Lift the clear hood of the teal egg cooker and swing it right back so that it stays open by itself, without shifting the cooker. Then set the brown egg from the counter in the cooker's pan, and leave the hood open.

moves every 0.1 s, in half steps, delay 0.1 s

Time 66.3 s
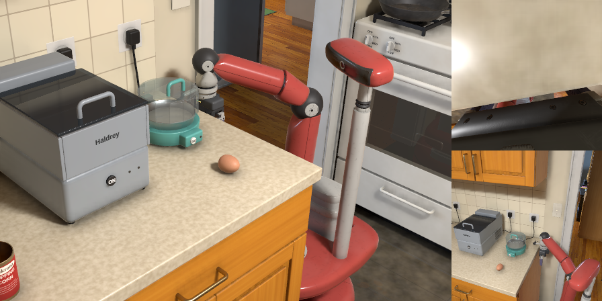C530 R493724658500600500428500570110e570704673

hold
R500496500
R500484500e500484500
R500470500e500468500
R499458503e500460500
R499448503e495458498
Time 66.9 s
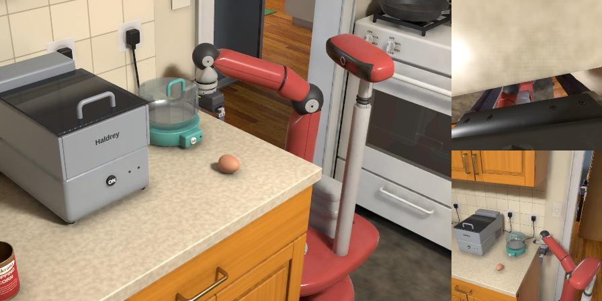C530 R493720658500600500428500570110e569700673

R500452500e497458499
R500456500e500458500
R500458500e500458500
R498458501e500458500
R498458501e500458500
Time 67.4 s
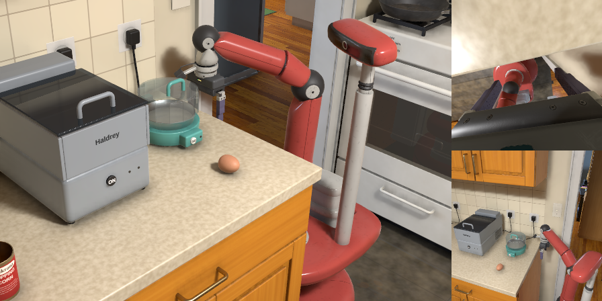C530 R493706658500600500428500570110e569686672

R501458502e500458500
R501460502e503460501
R500464500e503460501
R498472501e505460502
Re505476502
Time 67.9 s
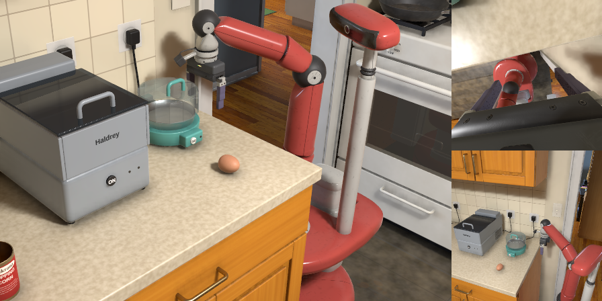C530 R493696658500600500428500570110e569675673

hold
hold
hold
hold
R505480487493500508500
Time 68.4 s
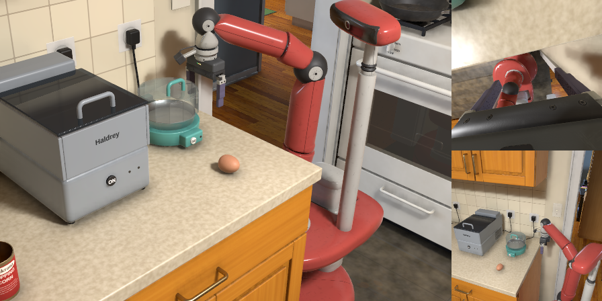C530 R493695658500600500428500570110e570674673

R510460473485500516500
R512448464479500521500
R511442457475500522500
R513440457474500525500
R513442457472500526500
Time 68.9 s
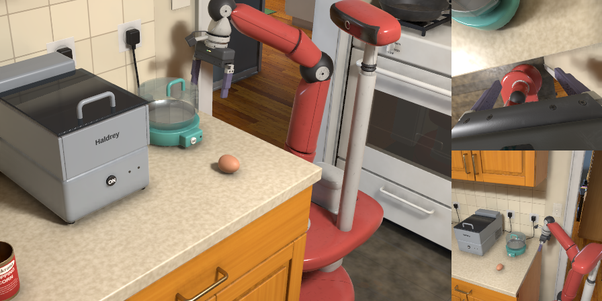C530 R496682648481596481428500570110e576675675

R515442456472498526500
R514444454474498525500
R514450454474500525500
R512452455474500525500
R515454456474500525500
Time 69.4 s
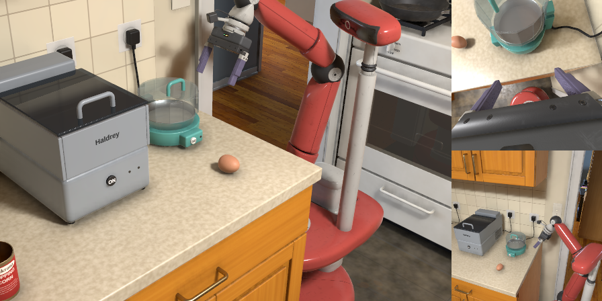C530 R500669636462583460428500569110e583677678

R514456454474500525500
R515458456474500525500
R515462456474500525500
R512468464479498521500
R508476474483498516500
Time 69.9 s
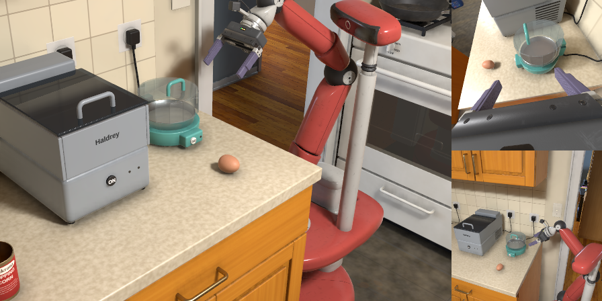C530 R505657624445561443428500569110e594681682

R502488486491500509500
hold
R496500502
hold
hold
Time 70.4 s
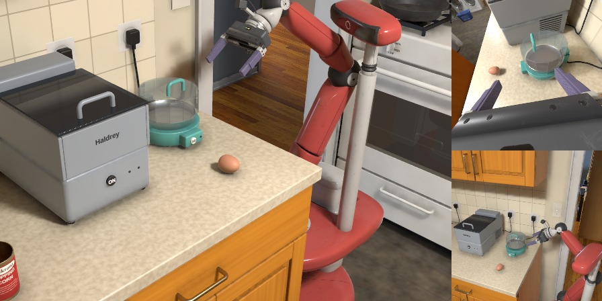C530 R506655621442555439428500569110e597682683

hold
R496500500
Re501500493
hold
R496500502
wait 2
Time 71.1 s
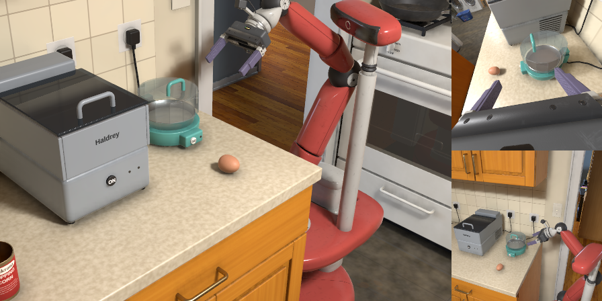C530 R505655622442555439428500569110e597682682

R485504496492500506460
R472506491484500514460
R464508488481500520460
R460510485478500523500
R458510484475500522500
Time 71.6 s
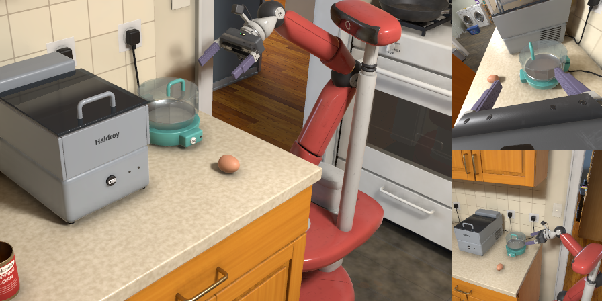C530 R500656619437540434428500569110e600684685

R458508486475500522500
R458508484476500524460
R457508482478500523460
R456508476479500521462
R456508472480500518500
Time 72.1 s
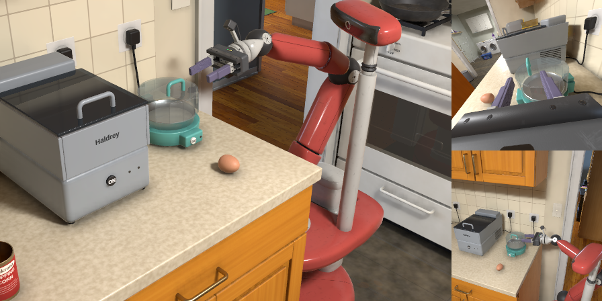C530 R487659613432508427427500569039e597686697

R459506468484502514500
R461504467489502509500
R469502470493500508500
R477500480
R489500490
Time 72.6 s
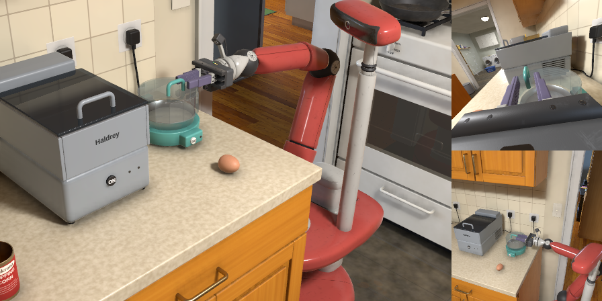C530 R479660606431495428427500569030e585683703

hold
hold
R498500501500500500479
R498500501
hold
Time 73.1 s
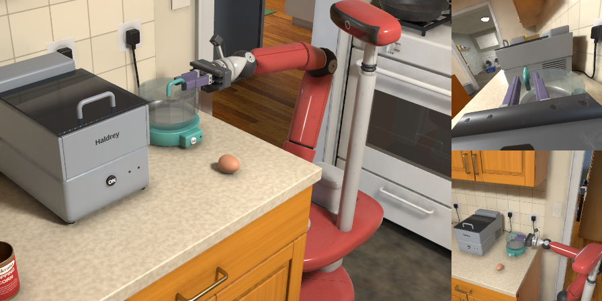C530 R478660605431495428428500569019e582683703

hold
R498500501500500500497
hold
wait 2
R495490504493500494500
R491482509488500488500
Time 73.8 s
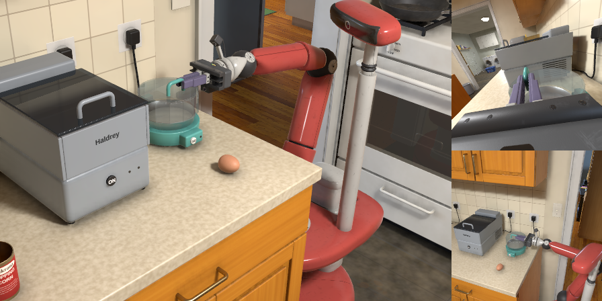C530 R478660605431495428428501569009e583683702

R485472516481500482500
R479466521476500476500
R476466524475500474500
R474468525475500474500
R472470526473502475500e502490471
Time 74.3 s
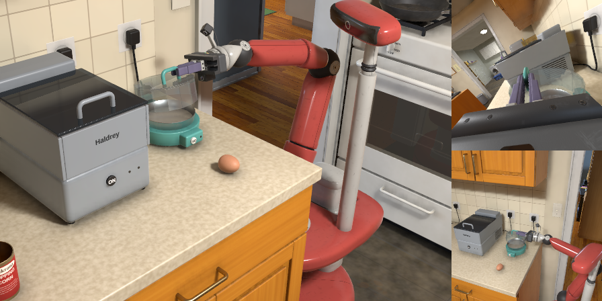C530 R474653609431495428430526566009e584681697

R471474529473502475500e498492472
R469476529474500477500
R469478529474500477500
R468482530475502474500
R467484533475502474500
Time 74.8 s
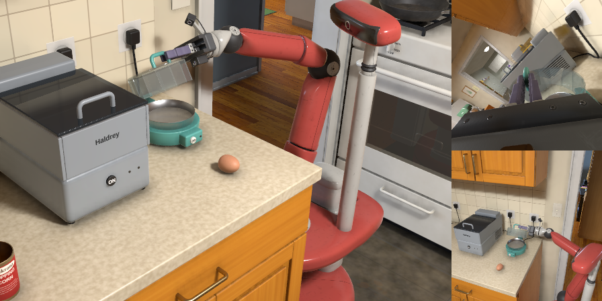C530 R467646616429496429440558556009e582679691

R467488533473502475500
R467492533473500475500
R465494534475500474500
R464498532475502474500
R466502531476502476500
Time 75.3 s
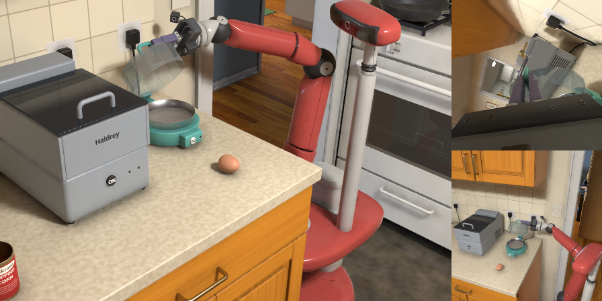C530 R458643625428497430459582539009e578677686

R466504531475500474500
R464508532473500475500
R466512531475502474500
R468514530475502474500
R467518528475502474500
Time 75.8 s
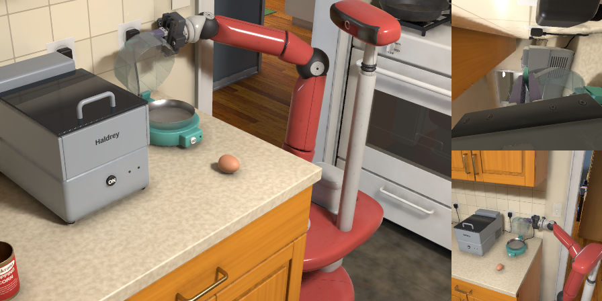C530 R449644633428498431481597517009e572676682

R469522528475502474500
R470524527475500474500
R473524523478500475500
R476524520479502479500
R483518512486502484500
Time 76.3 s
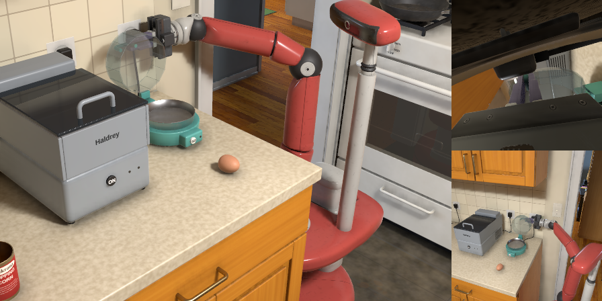C530 R440650642428500431508599491009e566675679

R490512507491500491516
R495506503
hold
hold
hold
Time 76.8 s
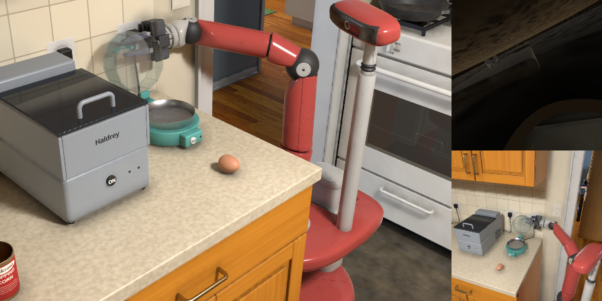C530 R438652643428500431514598486025e564675678

hold
hold
hold
R504498500
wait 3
R516500517500508500500
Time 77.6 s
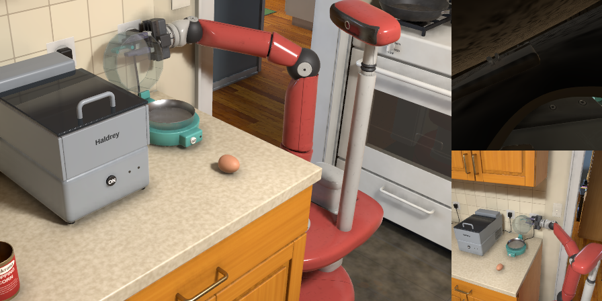C530 R439652643427500431514598486025e565675678

R536500536500516500500
R555496552500522500500
R557498553502524499540
R559500541507520501540
R556504525512512501540
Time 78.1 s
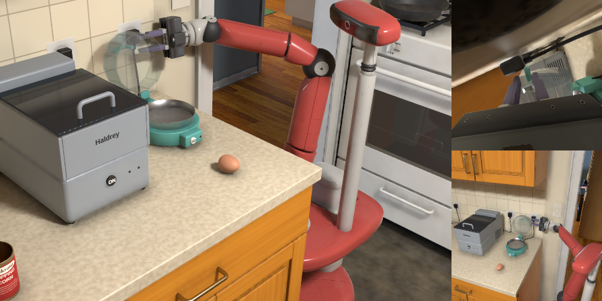C530 R450652654417501444511598484037e584678685

R555506499521504502538
R553508476528498503500
R551512461533496505500
R549512458535492504500
R550512455535490504500
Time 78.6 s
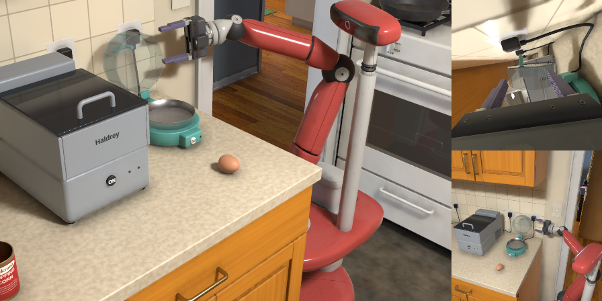C530 R464654652416508447507600504082e594681685

R548514456534490507500
R548516456534490507500e526512508
R547516454533488505500
R545516453531488506500
R545516453532488507500
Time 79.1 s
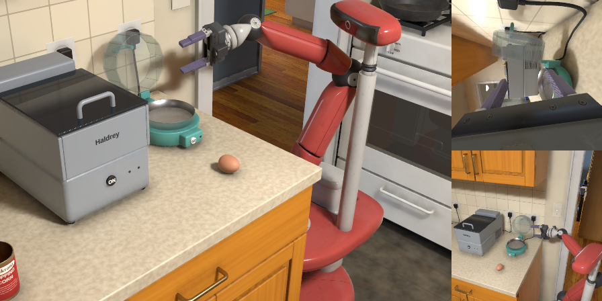C530 R479658638420522444498592539082e603685684

R544516451532486507500
R543518450531486506500
R540518449531484506500
R538518448531484506500
R535518447531484506500
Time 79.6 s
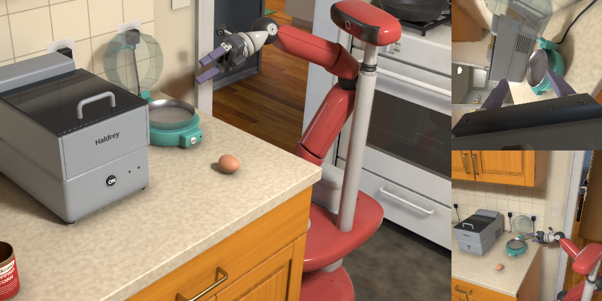C530 R491662626425533442487578561082e606686684

R533520443532482507500e489496514
R530520440530482508500e483494516
R530520440528482507500
R530520440529480506500
R530518440529480506500
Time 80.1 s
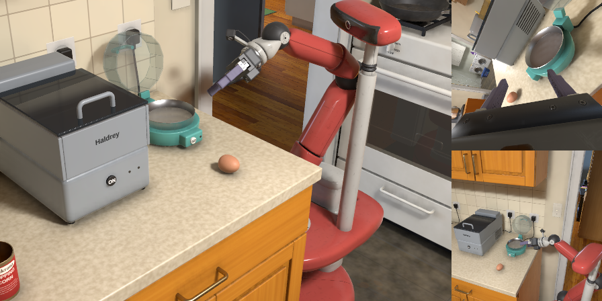C530 R501667610432544442470556577082e603685685

R527520439528480507500
R529520438528480507500
R527522439528478507500
R526520437526478508500
R524522438526478508500
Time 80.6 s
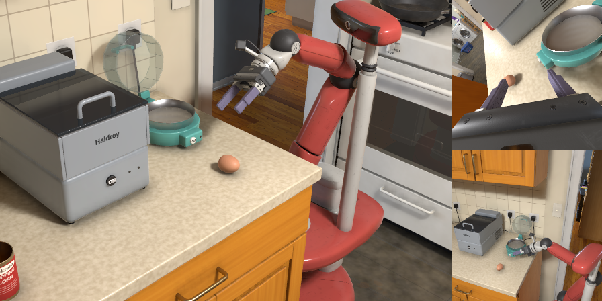C530 R509673593439555443451531582082e598682682

R524520436526478508500
R524522436525476506500
R524520436525476506500
R518516448520480506500
R514512463515486504500
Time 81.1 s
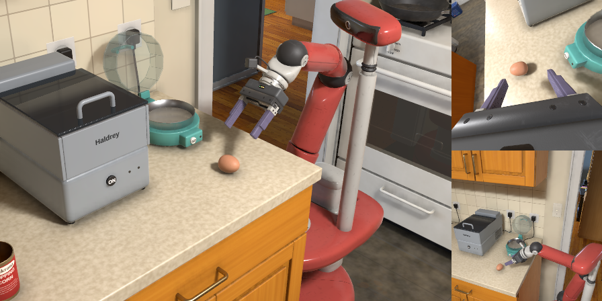C530 R517679576446565445433507574082e587678676

R507506481507492501500
hold
hold
hold
hold
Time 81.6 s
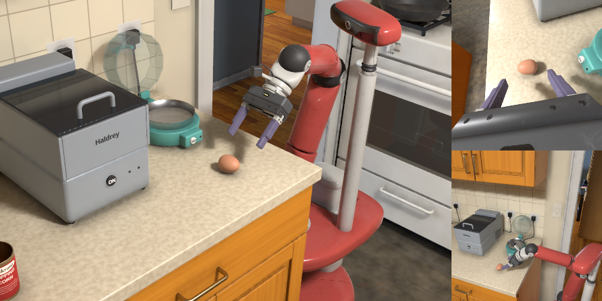C530 R519681570449567446428501569082e583677673

hold
hold
R497500503
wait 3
R489514490
R477530478501500502497
R469540470
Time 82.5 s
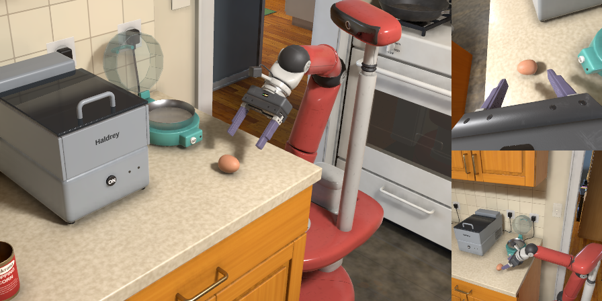C530 R517683569449567446428500569082e582676672

R469542470
R470536474500500500497
R477530478
R482522484
R487516491
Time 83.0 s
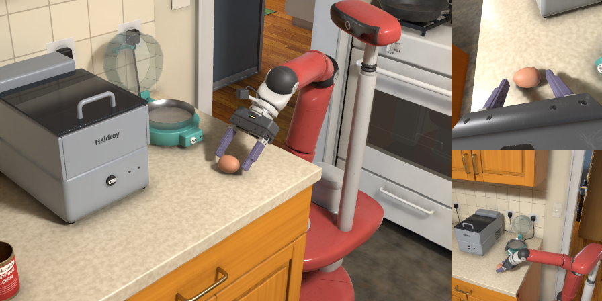C530 R510693561448567447428500569076e576675668

R494506496498498501500
hold
R499498503
R499498503500500500497
hold
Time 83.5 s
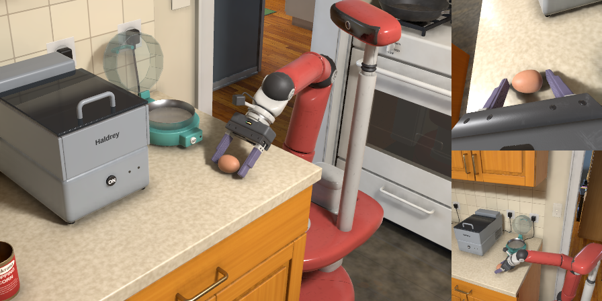C530 R508694560449567446427500569076e575675668

hold
R499500503500500500497
hold
R499498503500500500497
hold
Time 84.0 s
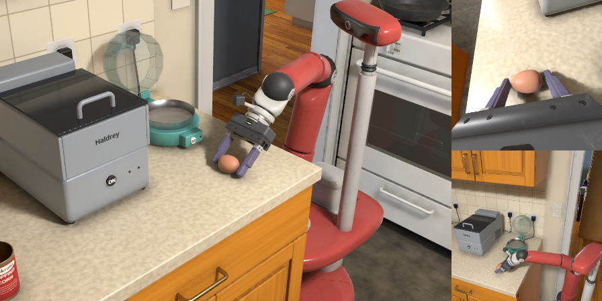C530 R508694560449567446427500569070e575675668

R498498501500500500497
hold
R501500502500500500497
hold
R499498503500500500497
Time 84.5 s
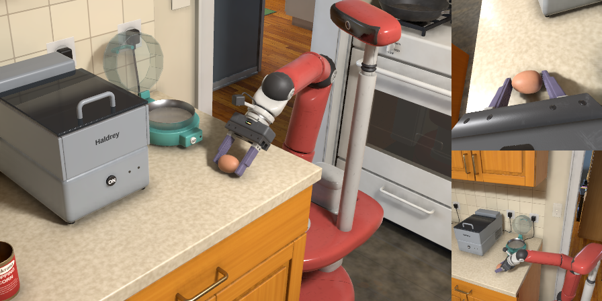C530 R508694560449567446427499569061e575675668

R499498503
R499500503499500498497
hold
R499500503500500500497
hold
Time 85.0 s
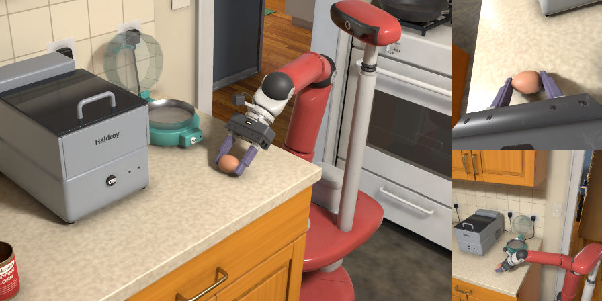C530 R508694560449567446427500569055e575675668

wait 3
R494482507
R489462514500502500500
R479446527
R471438538
R461438549
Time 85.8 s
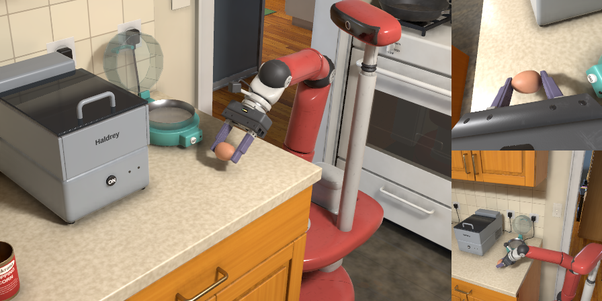C530 R505686564448567447428500569055e574675668

R453442557
R448446564
R444454570
R441464573
R441474573
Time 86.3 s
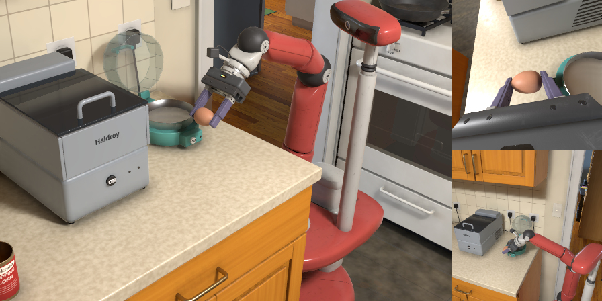C530 R490671582449567447428500569055e571674669

R441486573
R443498572
R445508567
R451518560
R461528549500502500500
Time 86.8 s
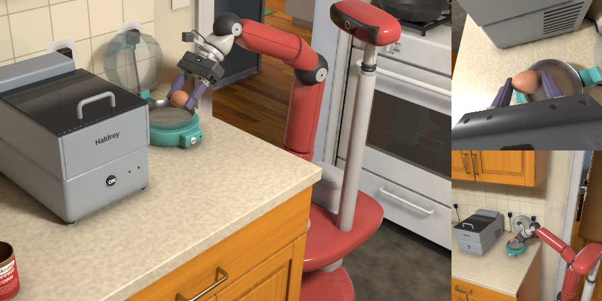C530 R476671599449567447428500569055e570674670

R473536537
R482538524
R489536514
R495528509
R498518505e509502496
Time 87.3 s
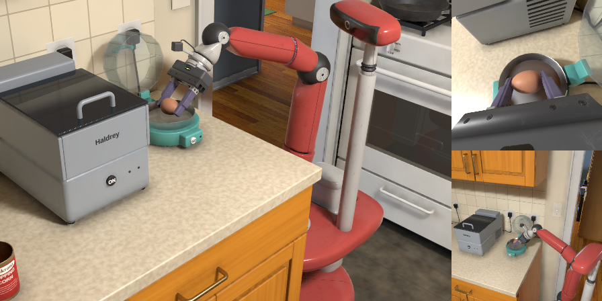C530 R470681606448567447428500570055e572675672

hold
hold
hold
R499500503500500500514
hold
hold
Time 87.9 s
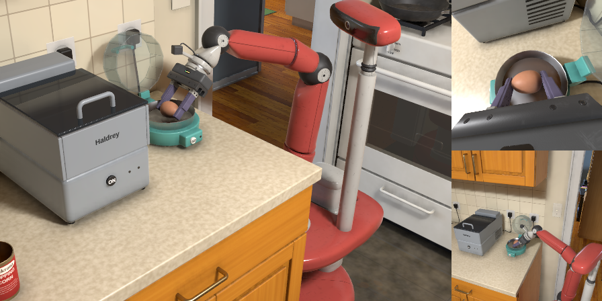C530 R470682606448567447428500570056e573675672

hold
R505492506
R516478515
R526462528
R534452540
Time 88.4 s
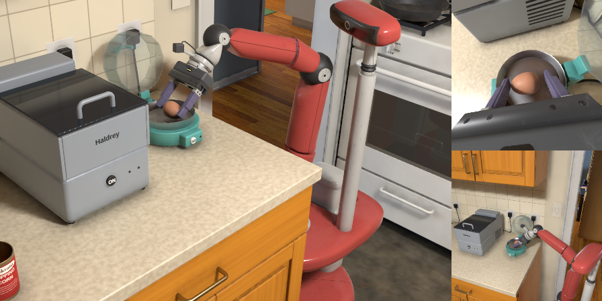C530 R472679608448567447428500570069e575675673

R541442547
R549438550
R546442547
R538454540
R523470527
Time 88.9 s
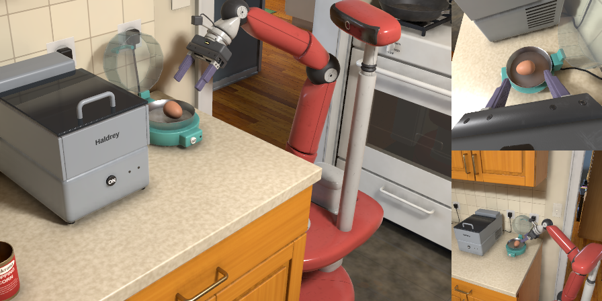C530 R484664620448567447428500570069e580676675

hold
R499498503
hold
hold
hold
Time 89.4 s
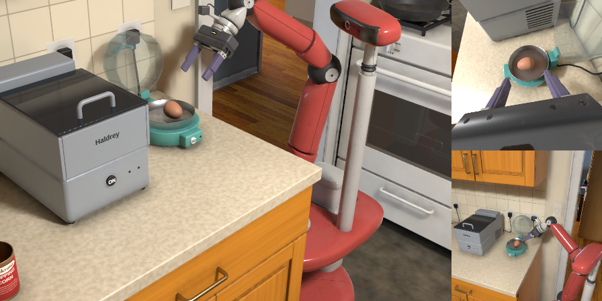C530 R486661622448567447428500570069e580676675

hold
hold
hold
hold
hold
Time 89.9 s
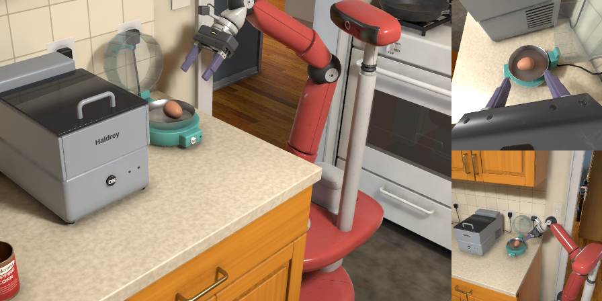C530 R486661622448567447428500570069e580676675

hold
hold
hold
hold
hold
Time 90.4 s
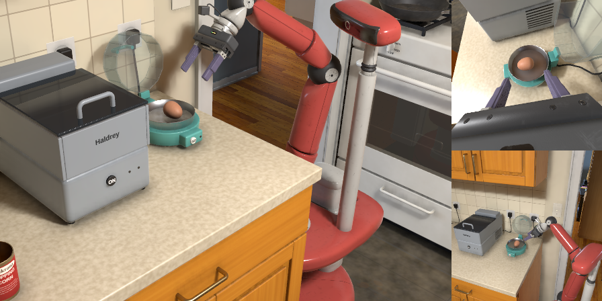C530 R486661622448567447428500570069e580676675

done
